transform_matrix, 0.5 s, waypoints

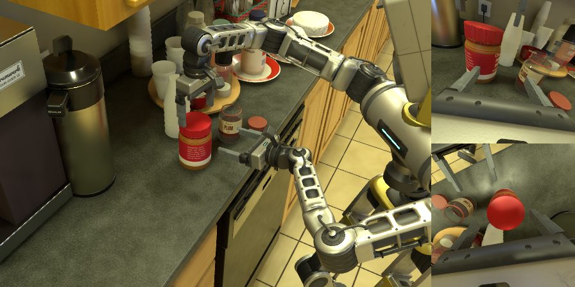R 505 -297 173, 0 1 -100, 80 60 0, 110. L 407 -263 76, 62 -77 -17, -78 -63 0, 96. Camera 772 701 934, -24 -73 -64, -96 28 3
right matrix: -0.602 0.799 -0.002 0.505 0.799 0.602 0.006 -0.297 0.006 0.002 -1.000 0.173; gripper: 0.110
left matrix: 0.111 -0.779 0.617 0.407 -0.133 -0.627 -0.768 -0.263 0.985 0.003 -0.173 0.076; gripper: 0.096

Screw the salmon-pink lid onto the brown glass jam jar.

right matrix: -0.996 -0.088 -0.002 0.453 -0.088 0.996 0.002 -0.323 0.001 0.002 -1.000 0.177; gripper: 0.103
left matrix: 0.046 -0.963 0.266 0.362 -0.168 -0.269 -0.948 -0.312 0.985 -0.001 -0.174 0.064
